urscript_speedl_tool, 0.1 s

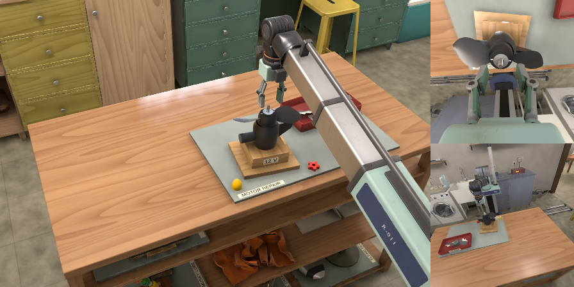R 175 801 1135, 0 100 0, 92 0 39, 50. Base. Camera 1044, 1 65 76, 100 -1 0

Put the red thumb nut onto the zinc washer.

speedl(in_tool([-0.131, 0.122, -0.033, 0.00, 0.01, -1.20]), a=5)
rq_move(123)
set_base([0.000, 0.000, 0.00])
